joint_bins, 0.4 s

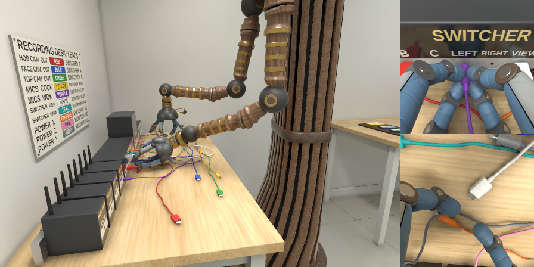R joints -27 7 31 90 -3 -96 -68, 583 -251 55, 0 0 -100, 45 89 0, 30, tips 0 -25 163, 146 0 157, 0 25 163, -146 0 158. L joints -25 -7 1 78 -77 -34 -135, 666 140 40, 90 18 -40, 41 -64 65, 5, tips 0 13 178, 16 -2 176, 0 -12 178, -10 0 178. Torso joints 600. Base. Camera 303 1178 436, 6 -97 -25, -100 -5 -3

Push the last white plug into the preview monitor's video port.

128 128 128 127 128 128 128 40 128 128 128 128 128 128 128 128 128 128 128 128 128 129 129 126 128 129 128 0 128 128 128 128 128 128 128 128 128 128 128 128 128 128 128 128
